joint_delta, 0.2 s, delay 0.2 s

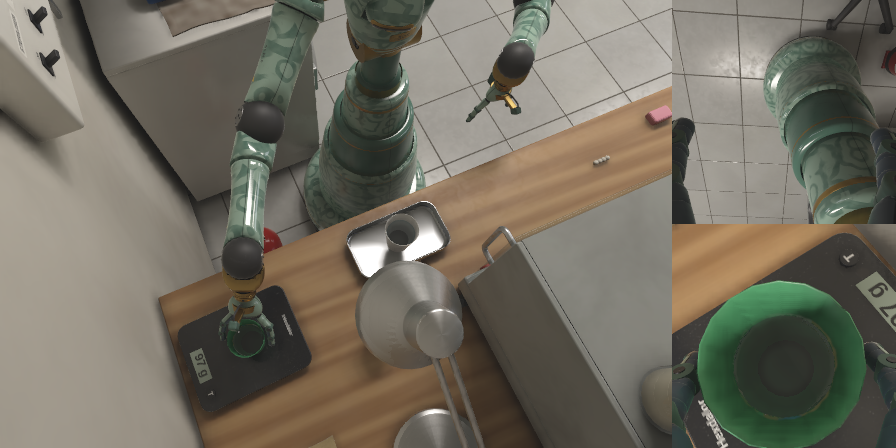R joints 45 42 -4 50 28 -57 98, 514 -512 82, 57 -31 -76, -49 -87 -1, 76, tips 0 -44 97, 0 43 97. L joints 9 39 -31 132 39 -111 140, 249 151 17, 0 0 -100, 0 -100 0, 83, tips 0 50 96, 0 -49 97. Torso joints 453. Camera 663 -399 941, -31 13 -94, 40 92 -1

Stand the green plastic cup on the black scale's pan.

R381536544704504404583507t500496500i500506500 L500500500501500500500500
